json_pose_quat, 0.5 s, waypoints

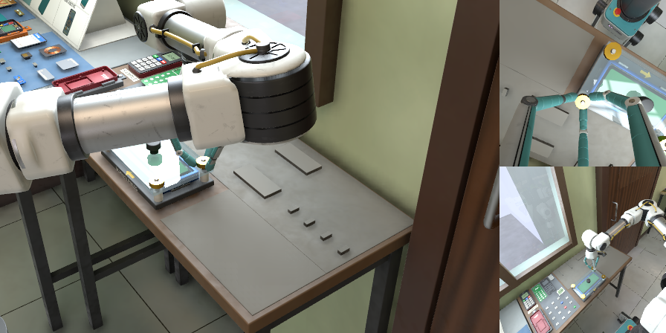R 490 -17 56, 0 0 -100, -8 100 0, 22, tips 0 -17 199, 15 10 200, -14 10 199. Base. Camera 42 -926 782, 42 69 -59, 86 -51 1
{"arm": {"position": [0.490, -0.017, 0.056], "rotation": [0.001, 0.041, -0.999, 0.000], "gripper": 0.022, "thumb": [0.000, -0.017, 0.199], "index": [0.015, 0.010, 0.200], "middle": [-0.014, 0.010, 0.199]}, "base": [0.000, 0.000, 0.000]}

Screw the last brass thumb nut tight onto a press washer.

{"arm": {"position": [0.491, -0.018, 0.056], "rotation": [0.001, -0.605, -0.796, 0.000], "gripper": 0.007, "thumb": [0.000, -0.009, 0.197], "index": [0.005, 0.004, 0.197], "middle": [-0.010, 0.001, 0.197]}}
